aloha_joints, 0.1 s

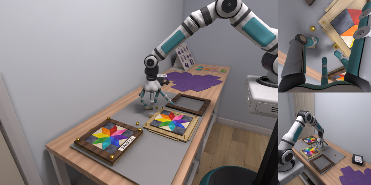R joints -14 42 90 1 47 -66, 633 148 77, -1 1 -100, 18 98 1, 62, tips 0 -39 147, 113 -37 129, 23 32 146, -23 32 146, -113 -37 129. Torso joints 693. Base. Camera 296 937 520, 43 -81 -40, -89 -46 -3
[-0.249, 0.738, 1.577, 0.011, 0.828, -1.148, 0.39, 0.000, -0.039, 0.147, 0.113, -0.037, 0.129, 0.023, 0.032, 0.146, -0.023, 0.032, 0.146, -0.113, -0.037, 0.129, 0.693, 0.000, 0.000, 0.000]

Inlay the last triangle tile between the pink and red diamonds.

[-0.201, 0.812, 1.462, 0.007, 0.862, -1.178, 0.39, 0.000, -0.039, 0.147, 0.113, -0.037, 0.129, 0.023, 0.032, 0.146, -0.023, 0.032, 0.146, -0.112, -0.037, 0.130, 0.694, 0.000, 0.000, 0.000]
